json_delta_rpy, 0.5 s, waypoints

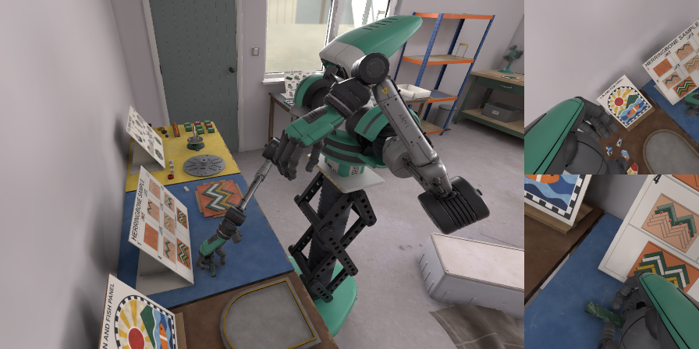R 558 101 1, 1 21 -98, 100 -6 0, 11, tips 18 29 107, 18 65 108, 6 44 74, -10 40 66, -22 39 59. L 387 339 550, 0 0 -100, -99 11 0, 35, tips 15 -22 124, 21 -71 126, 4 -72 125, -12 -73 121, -28 -74 109. Base. Camera 633 751 837, -31 -78 -55, -94 35 3

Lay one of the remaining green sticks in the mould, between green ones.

{"right": {"position": {"x": 0.6, "y": -0.4, "z": -0.7}, "rotation": {"roll": 0.0, "pitch": 0.0, "yaw": 0.1}, "grip": 0.04, "thumb": {"thumb_x": 0.0, "thumb_y": 5.0, "thumb_z": 0.0}, "index": {"index_x": 1.0, "index_y": -5.0, "index_z": 0.0}, "middle": {"middle_x": 0.0, "middle_y": 0.3, "middle_z": -0.5}, "ring": {"ring_x": 0.0, "ring_y": -0.4, "ring_z": -0.3}, "little": {"little_x": 0.2, "little_y": 0.1, "little_z": 0.0}}, "left": {"position": {"x": 0.3, "y": 0.1, "z": -0.2}, "rotation": {"roll": 0.0, "pitch": 0.1, "yaw": 0.0}, "grip": 0.37, "thumb": {"thumb_x": 0.1, "thumb_y": 0.0, "thumb_z": 0.0}, "index": {"index_x": 0.0, "index_y": 0.7, "index_z": 0.0}, "middle": {"middle_x": 0.1, "middle_y": 0.6, "middle_z": 0.3}, "ring": {"ring_x": 0.0, "ring_y": 0.8, "ring_z": 0.1}, "little": {"little_x": 0.0, "little_y": -0.1, "little_z": 0.0}}, "base": {"forward": 0.0, "left": 0.1, "turn_left": 0.0}}
